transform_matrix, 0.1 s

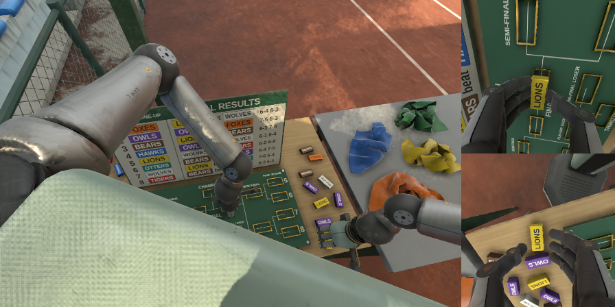R 312 -276 58, -1 0 -100, -32 95 1, 36, tips 0 -28 145, 23 26 147, 0 26 147, -23 26 147. L 307 100 60, 9 4 -99, -85 -51 -10, 20, tips 0 20 144, 23 -18 146, 0 -18 146, -23 -18 146. Base. Head 20 60. Camera 117 21 798, 46 17 -87, 34 -94 0
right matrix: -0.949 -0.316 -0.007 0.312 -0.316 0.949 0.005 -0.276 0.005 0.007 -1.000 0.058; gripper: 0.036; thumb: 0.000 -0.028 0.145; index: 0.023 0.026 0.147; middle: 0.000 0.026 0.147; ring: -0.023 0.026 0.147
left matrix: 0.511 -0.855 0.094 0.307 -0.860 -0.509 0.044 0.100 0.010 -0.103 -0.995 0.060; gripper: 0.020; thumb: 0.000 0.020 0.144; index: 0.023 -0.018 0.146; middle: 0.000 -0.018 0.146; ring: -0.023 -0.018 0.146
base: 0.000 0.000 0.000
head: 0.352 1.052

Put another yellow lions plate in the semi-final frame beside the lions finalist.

right matrix: -0.949 -0.316 -0.006 0.314 -0.316 0.949 0.004 -0.277 0.005 0.006 -1.000 0.041
left matrix: 0.511 -0.855 0.094 0.307 -0.860 -0.509 0.044 0.099 0.010 -0.103 -0.995 0.048; gripper: 0.005; thumb: 0.000 -0.004 0.133; index: 0.023 -0.002 0.141; middle: 0.000 -0.003 0.141; ring: -0.023 -0.004 0.141
head: 0.350 1.050
